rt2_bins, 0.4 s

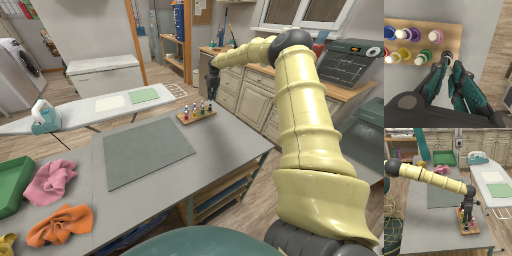R 923 -499 145, 1 0 -100, -5 -100 0, 13. Base. Camera 129 -32 625, 71 -28 -65, -37 -93 0

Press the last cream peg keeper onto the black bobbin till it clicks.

0 127 131 107 128 128 128 255 128 128 128
